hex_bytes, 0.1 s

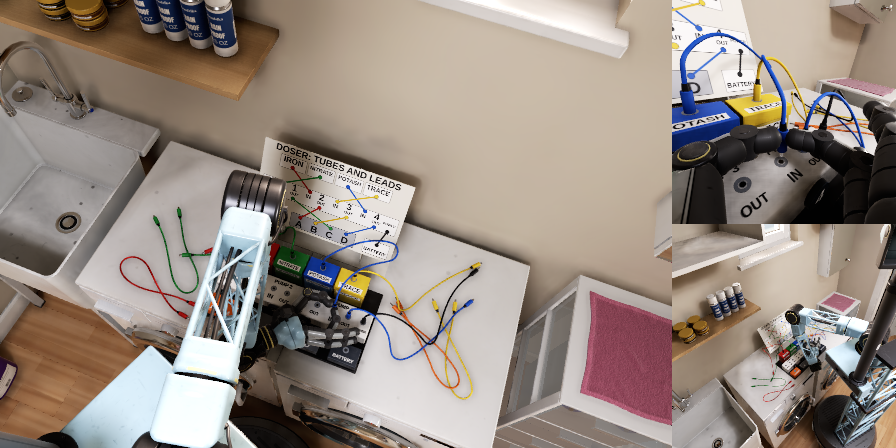R 59 1301 458, 89 4 46, 46 -6 -89, 3, tips 0 -15 158, 30 95 176, 0 12 160, -30 94 176. Base. Camera 1401, 4 88 48, 100 -5 0

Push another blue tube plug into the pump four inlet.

7EB802802800800800FFF800800800800800800800800800800800800800800800
